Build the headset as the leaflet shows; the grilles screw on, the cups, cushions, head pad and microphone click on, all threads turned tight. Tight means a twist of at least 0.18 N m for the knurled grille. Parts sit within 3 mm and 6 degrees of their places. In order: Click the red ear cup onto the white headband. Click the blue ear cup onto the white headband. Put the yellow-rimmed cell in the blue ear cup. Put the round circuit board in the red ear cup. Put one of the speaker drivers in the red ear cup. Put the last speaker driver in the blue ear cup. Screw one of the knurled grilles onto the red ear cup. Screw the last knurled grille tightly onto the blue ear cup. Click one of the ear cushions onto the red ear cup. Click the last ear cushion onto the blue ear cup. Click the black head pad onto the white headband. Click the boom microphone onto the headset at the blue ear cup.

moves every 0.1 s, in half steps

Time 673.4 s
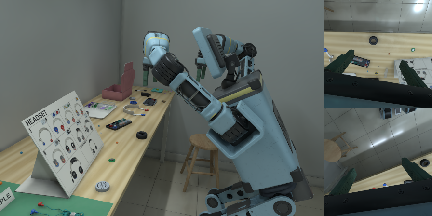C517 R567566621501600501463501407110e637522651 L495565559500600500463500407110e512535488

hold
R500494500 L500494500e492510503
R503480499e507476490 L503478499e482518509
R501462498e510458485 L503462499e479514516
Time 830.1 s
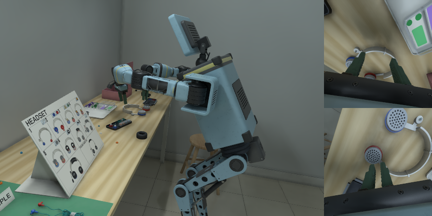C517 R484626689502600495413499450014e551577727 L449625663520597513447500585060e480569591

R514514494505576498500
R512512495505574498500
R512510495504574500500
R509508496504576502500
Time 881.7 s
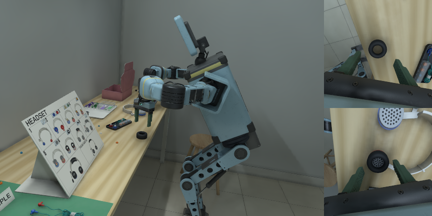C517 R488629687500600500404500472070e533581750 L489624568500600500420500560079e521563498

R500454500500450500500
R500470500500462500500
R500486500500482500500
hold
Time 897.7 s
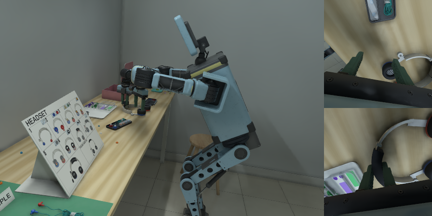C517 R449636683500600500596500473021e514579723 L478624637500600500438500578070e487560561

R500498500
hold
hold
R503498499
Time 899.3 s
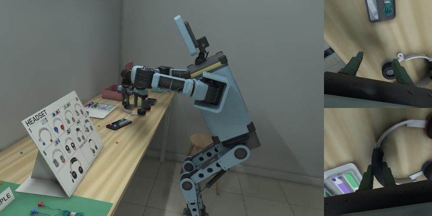C517 R449637683500600500596500473021e515580725 L478624637500600500438500578070e487560561

R496504500
R496502500
R497502501
hold
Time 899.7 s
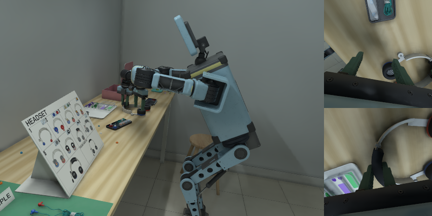C517 R449637683500600500596500473021e514580724 L478624637500600500438500578070e487560561

R500508500
R500514500
R500516500
R500514500
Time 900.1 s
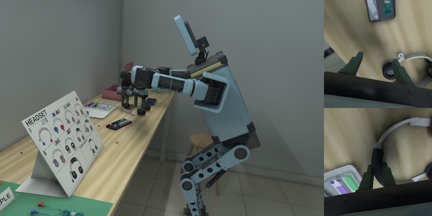C517 R449640683500600500596500473021e514581724 L478624637500600500438500578070e487560561

R500508500
hold
R500500500
hold
R500502500
R500512500
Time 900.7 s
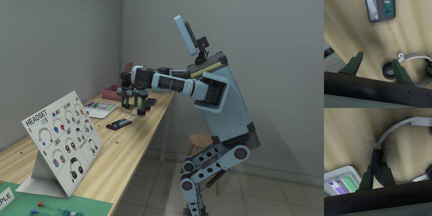C517 R449641683500600500596500473021e514582724 L478624637500600500438500578070e487560561

R500522500
R500526500
R500530500
R500532500
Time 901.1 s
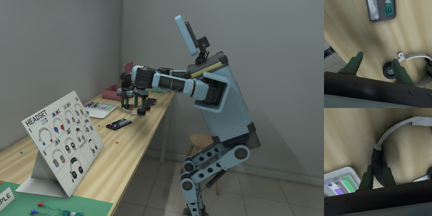C517 R449642683500600500596500473021e514583723 L478624637500600500438500578070e487560561

hold
hold
R500518500
R500506500
R500498500
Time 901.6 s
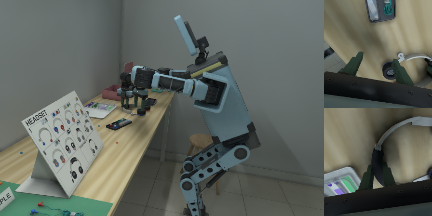C517 R449642683500600500596500473021e514583723 L478624637500600500438500578070e487560561

R500492500
R500490500
hold
hold
hold
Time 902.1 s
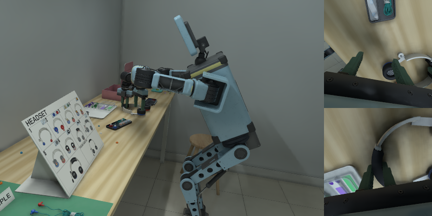C517 R449641683499600500596501473021e514582724 L478624637500600500438500578070e487560561

R500504500
R500508500
hold
R500504500
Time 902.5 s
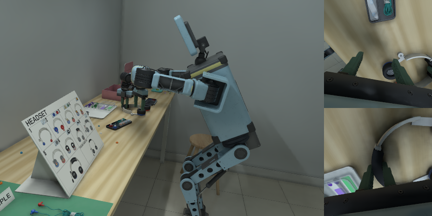C517 R449642683500600500596500473021e514583723 L478624637500600500438500578070e487560561

R500502500
hold
R500502500500500500513
hold
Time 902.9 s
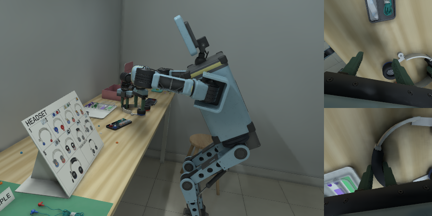C517 R449642683501600500596499473031e514583723 L478624637500600500438500578070e487560561

hold
hold
R500496500
R500474500
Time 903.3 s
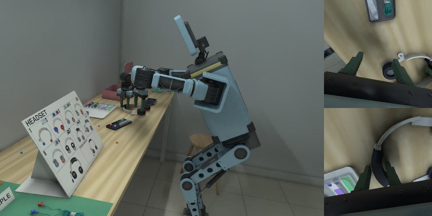C517 R449642683500600500596500473034e514583723 L478624637500600500438500578070e487560561

R501448503500502500500
R506428519500510500500e506458523
R514422538500520500500
R524440568500524500500
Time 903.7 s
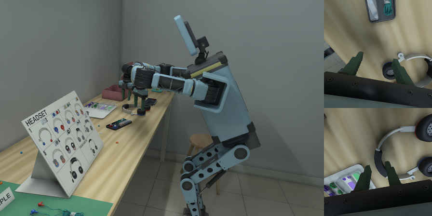C517 R451626689500600500593500464034e516576728 L478624637500600500438500578070e487560561

R533468590500524500500
R538488604500524500500
R538496604500524500500
R538500604501524498500e553496564
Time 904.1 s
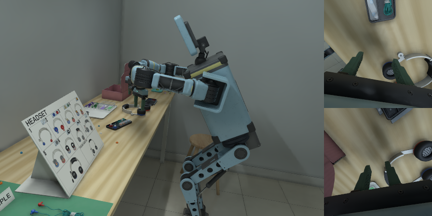C517 R459624711499600500585500448034e526575744 L478624637500600500438500578070e487560561

R536500603501524498500e556494559
R536500603500524500500e557496555
R538502604500524500500e559498552
R537502605500524500500
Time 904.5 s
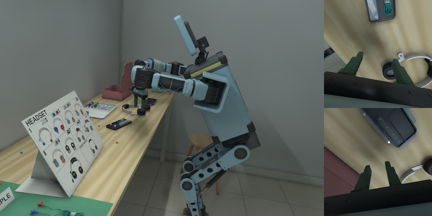C517 R467624733500600500574500433034e539574756 L478624637500600500438500578070e487560561

R538500604500524500500
R538500604500526500500
R535500605500526500500
R537500605501524498500
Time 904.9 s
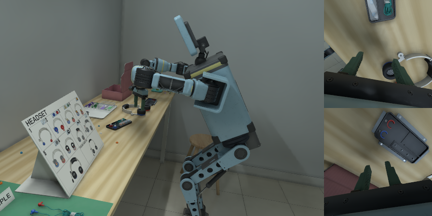C517 R476624756500600500560500420034e551574764 L478624637500600500438500578070e487560561

R538500604501524498500e543492521
R536500603500524500500e542488519
R536500603500524500500
R538500604500524500500
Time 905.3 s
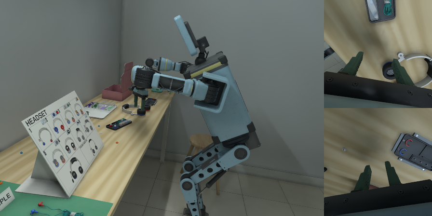C517 R484624778500600500545500411034e559573768 L478624637500600500438500578070e487560561

R538500604500524500500
R537500601500524500500
R535502596500524500500
R526502578502524501500
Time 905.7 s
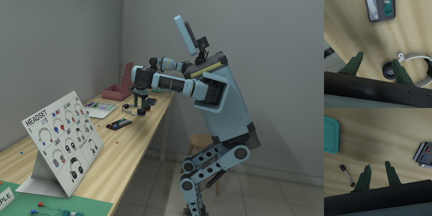C517 R492624799500600499527499404034e563573769 L478624637500600500438500578070e487560561

R519500556503524499500
R510500530501514498500
hold
R500500500
hold
